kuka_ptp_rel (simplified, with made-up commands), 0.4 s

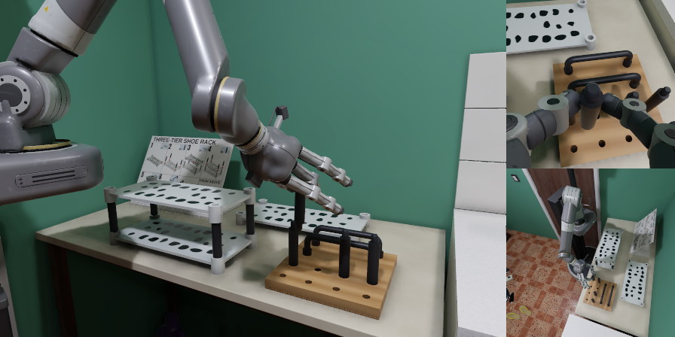R joints 38 33 -30 127 77 71 -78, 454 -357 228, 78 6 -63, 9 -100 0, 17, tips 0 -21 175, 30 95 176, 0 19 177, -30 97 176. Torso joints 881. Camera -94 -797 410, 67 71 -20, 72 -69 -2

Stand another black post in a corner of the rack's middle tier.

PTP_REL {A1 -2.24, A2 -8.02, A3 1.59, A4 6.24, A5 -11.38, A6 1.54, A7 -2.93}
GRIP(1.7)
SET_ring({ring_x 0.0, ring_y -1.1, ring_z 0.6})
